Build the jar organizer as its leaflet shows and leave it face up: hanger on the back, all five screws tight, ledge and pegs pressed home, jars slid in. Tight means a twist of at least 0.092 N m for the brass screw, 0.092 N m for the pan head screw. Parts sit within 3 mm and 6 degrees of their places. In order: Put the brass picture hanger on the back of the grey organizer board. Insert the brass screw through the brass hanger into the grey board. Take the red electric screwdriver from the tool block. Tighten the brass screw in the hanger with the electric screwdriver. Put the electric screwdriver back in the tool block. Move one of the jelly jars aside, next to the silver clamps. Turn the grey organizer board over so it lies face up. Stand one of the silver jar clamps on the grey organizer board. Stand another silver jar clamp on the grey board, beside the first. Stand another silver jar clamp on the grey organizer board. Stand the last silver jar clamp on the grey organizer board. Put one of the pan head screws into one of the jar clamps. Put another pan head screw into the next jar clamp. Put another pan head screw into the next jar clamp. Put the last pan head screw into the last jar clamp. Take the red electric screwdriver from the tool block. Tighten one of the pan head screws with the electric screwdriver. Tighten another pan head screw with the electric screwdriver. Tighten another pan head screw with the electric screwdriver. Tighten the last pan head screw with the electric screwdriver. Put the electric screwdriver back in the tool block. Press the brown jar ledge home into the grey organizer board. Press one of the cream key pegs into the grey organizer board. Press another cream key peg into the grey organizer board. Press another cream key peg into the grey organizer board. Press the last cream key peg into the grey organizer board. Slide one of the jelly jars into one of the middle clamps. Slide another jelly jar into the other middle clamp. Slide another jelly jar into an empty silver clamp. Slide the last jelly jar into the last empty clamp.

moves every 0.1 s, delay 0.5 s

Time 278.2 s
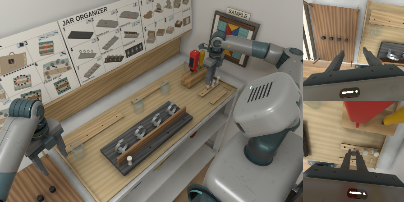C543 R582701506500600500571500570019e659641470 L414679359500600500550500586077e416630276

R460486449
R459487448
R459488449
R458489448
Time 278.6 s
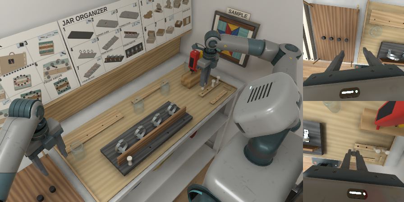C543 R569694490500600501571499571019e652637473 L414679359500600500550500586077e416630276

R459490448e445486510
R459492448e441484507
R459494448e440485505
R459495448e437488502
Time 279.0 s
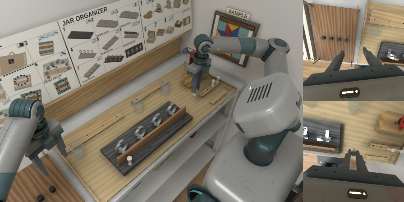C543 R555690472500600501571499570019e639633478 L414679359500600500550500586077e416630276

R459496449e435488498
R459498448e434488494
R459498448
R459500448
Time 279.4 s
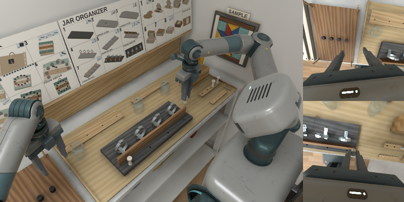C543 R540686453501600501571499570019e619628481 L414679359500600500550500586077e416630276

R459503449
R460508450
R463517453e440504479
R466524456e445508478
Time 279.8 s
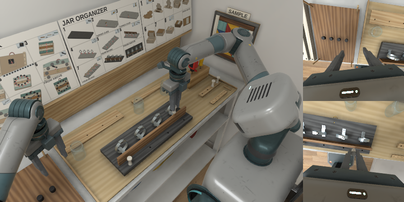C543 R525685435501600500571499571019e595623481 L414679359500600500550500586077e416630276

R474525466
R481521476
R491512488
R497505495
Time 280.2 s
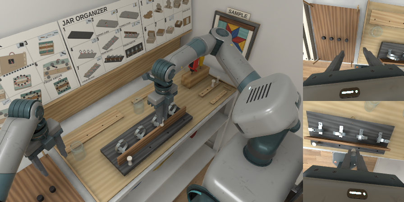C543 R510686416501600500571499571019e570621474 L414679358500600500550500586077e416630276

hold
hold
hold
hold
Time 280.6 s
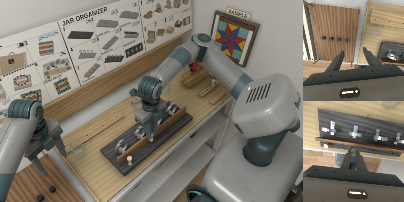C543 R499695402501600500571499571019e553623467 L414679358500600500550500586077e416630276

hold
R502499500
R503499501
hold
hold
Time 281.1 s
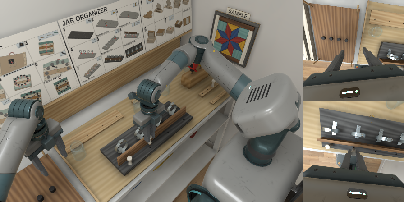C543 R498696401500600500571500571019e552625466 L414679358500600500550500586077e416630276

hold
hold
R501502500
R501504500
R501506500
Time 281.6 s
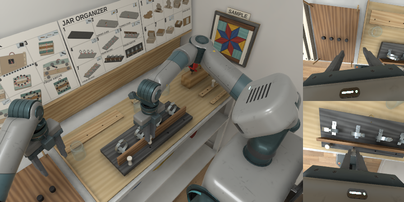C543 R498696401500600500571500571019e552625466 L414679358500600500550500586077e416630276

R502506500500500499500
R502506500
R502506500
R502506500
R502506500500500499500
R501506500
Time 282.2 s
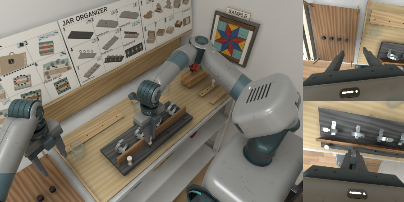C543 R498698401500600500571500571019e552626467 L414679358500600500550500586077e416630276

R501506500
R501506500
R501506500
R501506500
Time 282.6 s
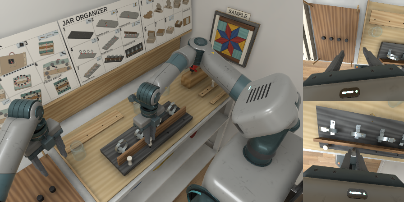C543 R498700401501600500571499571019e552627467 L414679358500600500550500586077e416630276

R502506500
R502507500
R502508500
R501509500
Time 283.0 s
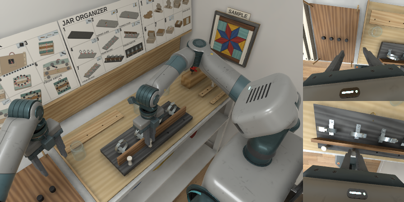C543 R498702401503600500571498571019e551629466 L414679358500600500550500586077e416630276

R501510500
hold
R501499500
hold
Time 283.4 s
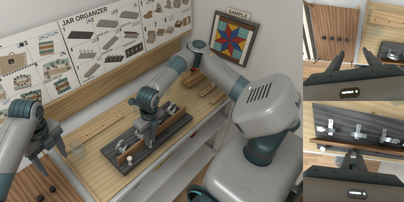C543 R498704401502600500571498571019e551630467 L414679358500600500550500586077e416630276

hold
hold
hold
hold
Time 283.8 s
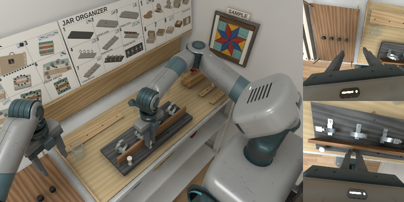C543 R498706401502600500571498571019e550631466 L414679358500600500550500586077e416630276

hold
hold
R501498500
hold
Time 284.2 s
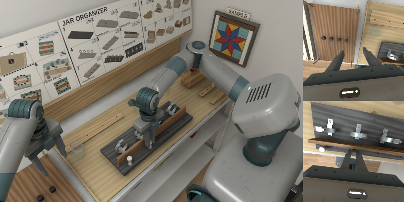C543 R498706401503600500571498571019e551631467 L414679359500600500550500586077e416630276

hold
hold
R501498500500500501517
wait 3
R502493500
R503483500
R508474507
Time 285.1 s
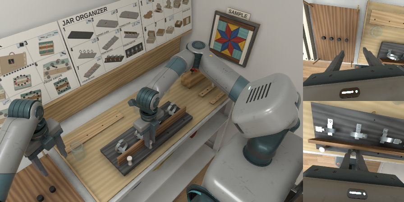C543 R498705401502600500571499571036e551631467 L414679358500600500550500586077e416630276

R518470519
R528472532
R536477541
R539484545e558495522
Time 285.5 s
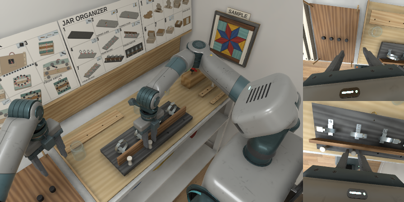C543 R498704401502600500571499571036e551631467 L414679358500600500550500586077e416630275

R541492546e561500520
R541496547e562503517
R542499547
R542499547
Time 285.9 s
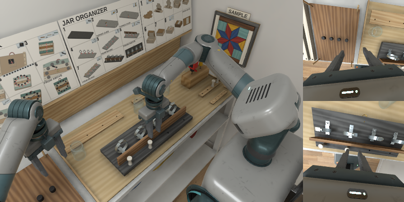C543 R505694409501600500571499571036e559625470 L414679358500600500550500586077e416630276

R542500547
R541500548
R541501548501500500500e561509500
R541501547e559509497
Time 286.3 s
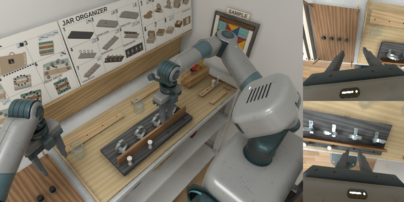C543 R519691426501600499571500571036e582625479 L414679358500600500550500586077e416630275

R541502547e556508494
R541503547
R540504547
R540504547
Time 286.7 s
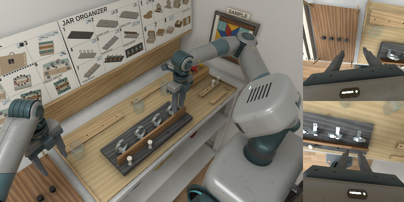C543 R533691444501600499571500571036e605629482 L414679359500600500550500586077e416630275

R541505546
R541505546501501500500
R541506547
R540506547
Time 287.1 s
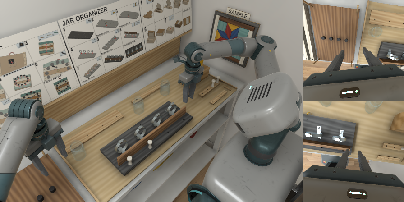C543 R548692461501600499571500571036e627632481 L414679359500600500550500586077e416630275

R540507546501500500500e527503487
R540507546
R540506546
R540506546
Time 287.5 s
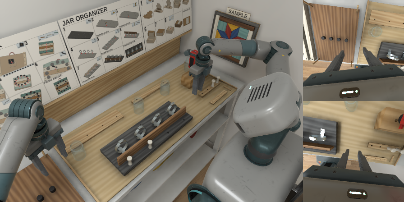C543 R562694479501600499571500570036e644636476 L414679359500600500550500586077e416630275

R539507546
R535506540
R527504531501500500500
R517502520
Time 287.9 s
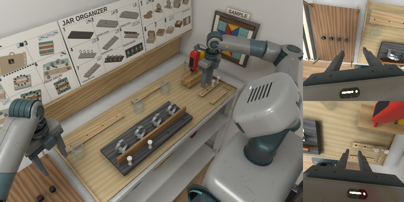C543 R574697494500600499571500570036e656638471 L414679359500600500550500586077e416630276

hold
hold
hold
R500498499
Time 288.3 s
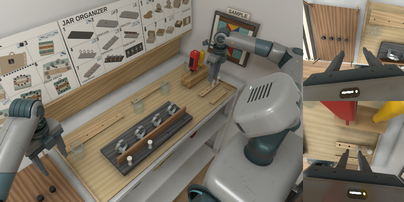C543 R590700512500600499571501570036e661640468 L414679359500600500550500586077e416630276

hold
R500503499
R500512499
R500519498
